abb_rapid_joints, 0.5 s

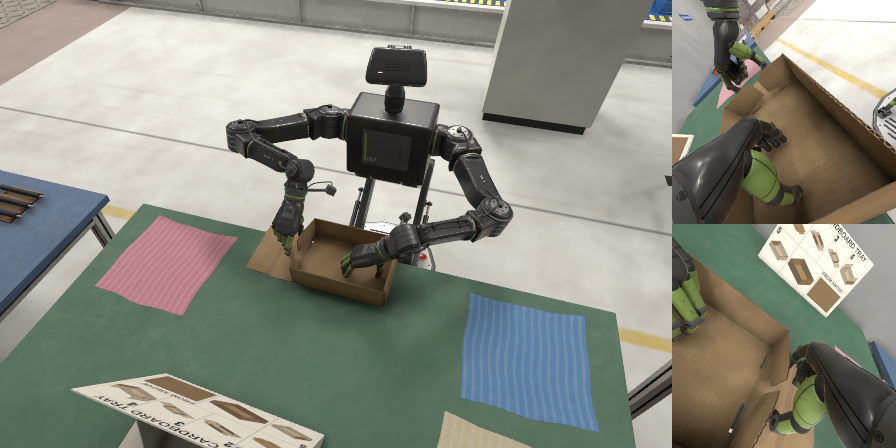R joints 102 47 -89 113 66 -82 69, 506 -171 58, 0 -1 -100, 100 -4 0, 44, tips 15 6 121, 15 87 121, 6 44 74, -10 40 66, -22 39 59. L joints 85 30 -76 81 108 -72 -42, 511 45 17, 1 -1 -100, 0 100 -1, 68, tips 15 -5 124, 21 -89 125, 4 -88 125, -13 -89 122, -27 -90 109. Torso joints 237. Base. Camera 1233 220 1014, -64 -23 -73, -32 95 -2
T_ROB_R: MoveAbsJ [101.6,47.0,-89.3,112.6,66.4,-82.2,69.3], vmax, fine, tool0;
T_ROB_R: g_MoveTo 44.1;
T_ROB_R: Set_thumb [14.5,6.3,120.5];
T_ROB_R: Set_index [14.7,87.3,120.9];
T_ROB_R: Set_middle [6.2,43.6,74.5];
T_ROB_R: Set_ring [-10.0,40.1,65.9];
T_ROB_R: Set_little [-21.5,39.0,59.3];
T_ROB_L: MoveAbsJ [85.4,29.6,-76.0,80.7,108.0,-72.1,-41.9], vmax, fine, tool0;
T_ROB_L: g_MoveTo 67.9;
T_ROB_L: Set_thumb [14.9,-5.5,124.1];
T_ROB_L: Set_index [20.9,-88.9,125.3];
T_ROB_L: Set_middle [4.0,-87.9,124.9];
T_ROB_L: Set_ring [-12.9,-89.1,121.6];
T_ROB_L: Set_little [-27.0,-89.8,109.0];
Set_torso [237.3];
Set_base [0.0,0.0,0.0];

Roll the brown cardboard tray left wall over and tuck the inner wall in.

T_ROB_R: MoveAbsJ [102.1,42.6,-90.0,111.8,66.3,-81.6,70.9], vmax, fine, tool0;
T_ROB_R: g_MoveTo 43.6;
T_ROB_R: Set_thumb [14.8,6.9,120.0];
T_ROB_R: Set_index [14.7,87.1,120.8];
T_ROB_R: Set_middle [6.2,43.6,74.6];
T_ROB_R: Set_ring [-10.1,40.2,65.3];
T_ROB_R: Set_little [-21.2,39.1,59.3];
T_ROB_L: MoveAbsJ [84.6,29.4,-76.7,80.4,107.5,-71.9,-42.2], vmax, fine, tool0;
T_ROB_L: g_MoveTo 71.4;
T_ROB_L: Set_thumb [15.0,-5.3,124.7];
T_ROB_L: Set_index [21.0,-87.6,125.3];
T_ROB_L: Set_middle [3.1,-96.9,127.0];
T_ROB_L: Set_ring [-12.9,-88.9,121.6];
T_ROB_L: Set_little [-27.2,-91.1,108.9];
